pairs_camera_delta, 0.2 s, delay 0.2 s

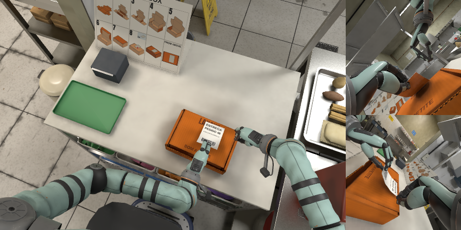R 227 83 879, -18 19 96, -69 -72 2, 0, tips 12 35 104, 18 42 105, 3 41 105. L 119 106 880, 32 -49 81, -20 80 56, 0, tips 13 -35 104, 17 -44 104, 4 -44 105. Base. Camera 978, -2 -38 -93

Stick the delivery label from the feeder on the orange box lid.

R: position x=+0 y=+0 z=+0 rotation rx=+0.0 ry=+0.1 rz=+0.0 grip=+1 thumb thumb_x=+1 thumb_y=+7 thumb_z=-2 index index_x=-1 index_y=-6 index_z=-3 middle middle_x=+0 middle_y=-1 middle_z=-1 | L: position x=-4 y=+14 z=+15 grip=+1 thumb thumb_x=+1 thumb_y=-10 thumb_z=-4 index index_x=+0 index_y=+7 index_z=-3 middle middle_x=+0 middle_y=+4 middle_z=-2 | base forward=+0 left=+0 turn_left=+0.0
